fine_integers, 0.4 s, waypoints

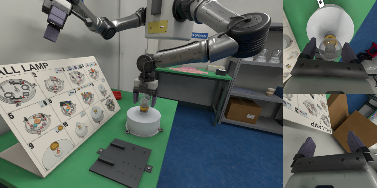R 661 185 403, 35 55 -76, -24 83 50, 94. L 347 319 132, 0 0 -100, -64 77 0, 73. Base. Camera 655 778 380, -49 -79 -36, -86 51 7
66137,18520,40258,-1852,26096,7796,9400,34702,31896,13156,10626,-29534,20,7300,0,0,0

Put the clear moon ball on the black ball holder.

66139,18528,40256,-1852,26095,7800,9400,34699,31917,12868,10639,-29543,19,5500,-4,-2,-1
